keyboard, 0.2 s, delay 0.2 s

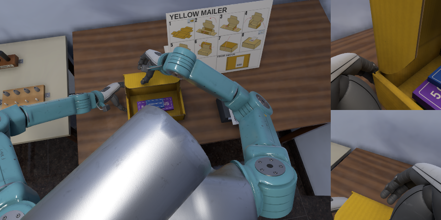R -73 718 391, -47 86 -20, -14 15 98, 46, tips 15 16 125, 21 77 125, 4 77 125. L -151 915 375, 56 82 -12, -20 0 -98, 76, tips 15 -1 125, 21 -93 126, 4 -92 125. Base. Camera 1736, 1 94 34, 100 -1 0

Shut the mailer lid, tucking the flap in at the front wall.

R> d2 f16 s12 i5 j1 x1 L> x1
